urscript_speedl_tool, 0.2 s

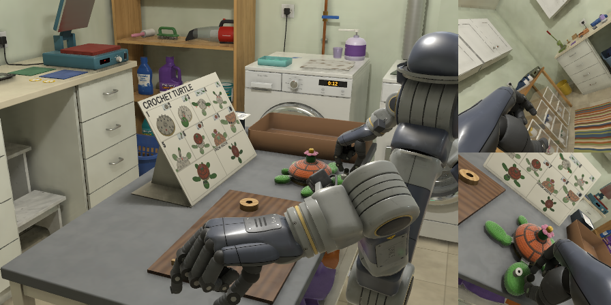R 330 546 1348, -5 100 3, -87 -6 49, 7, tips 15 31 124, 15 62 125, 6 44 74, -10 40 66, -22 39 59. L -35 372 523, -49 87 -4, 87 50 6, 27, tips 15 -18 124, 15 -76 125, 7 -44 74, -10 -40 66, -21 -39 60. Base. Camera 597, 0 35 94, 100 0 0

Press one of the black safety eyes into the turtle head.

speedl(in_tool([0.000, 0.000, 0.000, 0.00, 0.00, 0.00]), a=5) # right
rq_move(240) # right
set_thumb([-0.002, -0.008, 0.005]) # right
set_index([-0.001, 0.012, 0.005]) # right
set_middle([-0.002, 0.000, 0.007]) # right
set_ring([0.000, 0.000, 0.000]) # right
set_little([0.000, 0.000, 0.000]) # right
speedl(in_tool([0.000, 0.000, 0.000, 0.00, 0.00, 0.00]), a=5) # left
rq_move(183) # left
set_thumb([0.000, 0.000, 0.000]) # left
set_index([0.000, 0.000, 0.000]) # left
set_middle([0.000, 0.000, 0.000]) # left
set_ring([0.000, 0.000, 0.000]) # left
set_little([0.000, 0.000, 0.000]) # left
set_base([0.000, 0.000, 0.00])
